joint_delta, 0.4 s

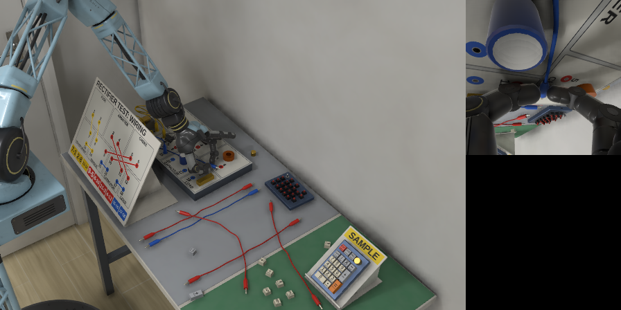R joints -37 56 -36 119 -15 -4 13, 694 -43 42, 35 -39 -85, 90 39 19, 7, tips 0 -16 157, 30 125 157, 0 15 160, -30 124 157. Torso joints 580. Base. Camera -204 -1207 1358, 49 58 -65, 76 -64 1

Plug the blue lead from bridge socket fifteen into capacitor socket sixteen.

R499505499498503494502496t500505501i500499500m500500500r500500500 B500500500
